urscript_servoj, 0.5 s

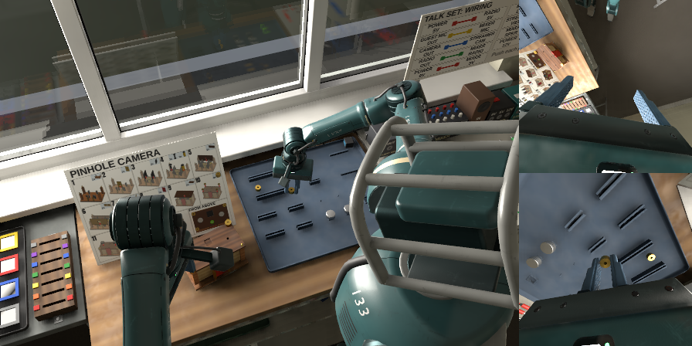R joints 23 81 -53 100 -105 62 -80, 344 -462 91, 1 0 -100, 99 16 1, 18. L joints 122 34 -79 93 -60 115 -112, 390 146 566, 0 0 -100, 0 100 0, 110. Torso joints 500. Base. Camera 171 393 1226, 19 -60 -77, -96 -28 -2
servoj([0.4056, 1.4131, -0.9265, 1.7478, -1.8291, 1.0884, -1.3912]) # right
rq_move(213) # right
servoj([2.1213, 0.6020, -1.3820, 1.6286, -1.0431, 2.0097, -1.9487]) # left
rq_move(0) # left
set_torso([0.500])
set_base([0.000, 0.000, 0.0000])

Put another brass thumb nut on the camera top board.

servoj([0.5006, 1.2933, -0.9210, 1.8348, -1.9256, 1.2514, -1.6167]) # right
rq_move(255) # right
set_base([0.000, 0.000, 0.0002])
